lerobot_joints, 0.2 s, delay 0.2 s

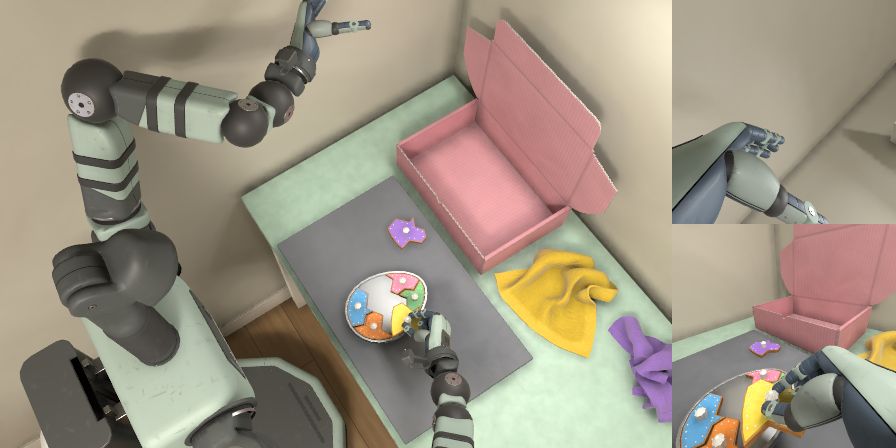R joints 99 47 36 104 -16 -12 -39, 458 -90 99, -30 72 -62, 92 39 0, 4, tips 12 26 105, 13 50 106, 5 37 60, -8 34 53. L joints 165 23 44 109 74 39 97, 565 245 646, 97 -19 15, -18 -98 -6, 81, tips 13 10 103, 18 -89 104, 3 -89 105, -11 -90 102. Torso joints 765. Camera 205 -411 1473, 16 39 -91, 85 -52 -8
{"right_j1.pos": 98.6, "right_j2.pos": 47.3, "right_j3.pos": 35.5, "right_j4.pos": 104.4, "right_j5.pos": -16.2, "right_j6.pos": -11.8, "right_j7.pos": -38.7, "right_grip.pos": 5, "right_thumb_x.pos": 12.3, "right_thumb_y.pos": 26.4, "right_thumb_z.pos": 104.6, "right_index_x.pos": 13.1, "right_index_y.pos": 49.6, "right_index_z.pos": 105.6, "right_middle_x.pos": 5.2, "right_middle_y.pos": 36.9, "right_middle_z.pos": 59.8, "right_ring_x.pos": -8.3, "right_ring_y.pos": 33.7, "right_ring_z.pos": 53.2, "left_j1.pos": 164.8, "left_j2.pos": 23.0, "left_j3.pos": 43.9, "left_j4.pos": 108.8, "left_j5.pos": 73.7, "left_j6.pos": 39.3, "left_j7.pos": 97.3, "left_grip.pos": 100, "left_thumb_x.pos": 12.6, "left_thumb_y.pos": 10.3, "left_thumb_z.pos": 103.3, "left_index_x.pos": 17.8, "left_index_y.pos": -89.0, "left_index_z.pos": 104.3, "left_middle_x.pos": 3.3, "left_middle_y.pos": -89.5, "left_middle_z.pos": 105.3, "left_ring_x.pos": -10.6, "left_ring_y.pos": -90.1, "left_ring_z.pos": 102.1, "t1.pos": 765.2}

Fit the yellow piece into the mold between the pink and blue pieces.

{"right_j1.pos": 93.7, "right_j2.pos": 46.8, "right_j3.pos": 40.4, "right_j4.pos": 114.4, "right_j5.pos": -17.4, "right_j6.pos": 15.3, "right_j7.pos": -34.5, "right_grip.pos": 1, "right_thumb_x.pos": 12.5, "right_thumb_y.pos": 29.4, "right_thumb_z.pos": 103.9, "right_index_x.pos": 13.9, "right_index_y.pos": 46.1, "right_index_z.pos": 104.3, "right_middle_x.pos": 5.2, "right_middle_y.pos": 36.7, "right_middle_z.pos": 60.4, "right_ring_x.pos": -8.3, "right_ring_y.pos": 33.8, "right_ring_z.pos": 53.1, "left_j1.pos": 164.7, "left_j2.pos": 23.0, "left_j3.pos": 43.8, "left_j4.pos": 108.9, "left_j5.pos": 73.7, "left_j6.pos": 39.3, "left_j7.pos": 97.5, "left_grip.pos": 100, "left_thumb_x.pos": 12.6, "left_thumb_y.pos": 10.3, "left_thumb_z.pos": 103.3, "left_index_x.pos": 17.8, "left_index_y.pos": -89.0, "left_index_z.pos": 104.3, "left_middle_x.pos": 3.3, "left_middle_y.pos": -89.5, "left_middle_z.pos": 105.3, "left_ring_x.pos": -10.6, "left_ring_y.pos": -90.1, "left_ring_z.pos": 102.1, "t1.pos": 765.9}
